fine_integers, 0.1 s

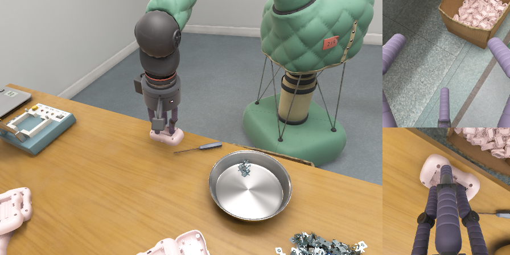R 420 -752 782, -14 -14 -98, -27 96 -10, 28. L 600 49 855, 6 -79 -62, -98 -17 13, 102. Camera 868 -761 1171, -72 12 -68, 29 95 -14
42000,-75160,78174,3913,-29470,1823,2831,59955,4909,85531,18534,-14609,7784,10200

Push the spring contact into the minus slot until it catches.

42745,-74617,80342,4690,-29376,1868,1318,59964,4911,85533,18523,-14611,7804,10198
